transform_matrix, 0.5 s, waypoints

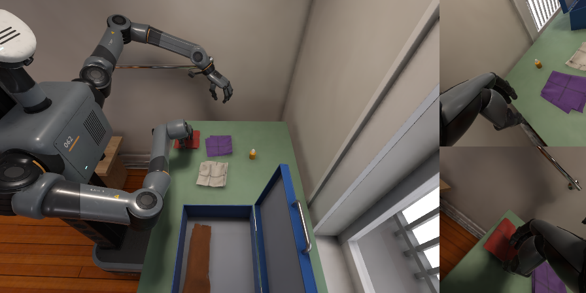R 362 244 47, 1 1 -100, -5 100 1, 34, tips 17 21 124, 26 72 125, 6 72 124, -15 72 121. L 534 413 182, 2 0 -100, -94 33 -1, 30, tips 17 -24 123, 26 -70 125, 6 -71 125, -15 -70 121. Base. Camera 585 -450 825, -5 65 -76, 100 5 -2
right matrix: -0.999 -0.051 0.007 0.362 -0.051 0.999 0.012 0.244 -0.008 0.011 -1.000 0.047; gripper: 0.034; thumb: 0.017 0.021 0.124; index: 0.026 0.072 0.125; middle: 0.006 0.072 0.124; ring: -0.015 0.072 0.121
left matrix: -0.328 -0.945 0.016 0.534 -0.945 0.328 0.000 0.413 -0.005 -0.015 -1.000 0.182; gripper: 0.030; thumb: 0.017 -0.024 0.123; index: 0.026 -0.070 0.125; middle: 0.006 -0.071 0.125; ring: -0.015 -0.070 0.121
base: 0.000 0.000 0.000

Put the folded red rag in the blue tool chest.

right matrix: -0.999 -0.050 -0.006 0.366 -0.051 0.999 0.010 0.239 0.005 0.011 -1.000 0.023; gripper: 0.029; thumb: 0.017 0.024 0.124; index: 0.026 0.070 0.125; middle: 0.006 0.070 0.124; ring: -0.015 0.070 0.121
left index: 0.026 -0.071 0.125; ring: -0.015 -0.071 0.121
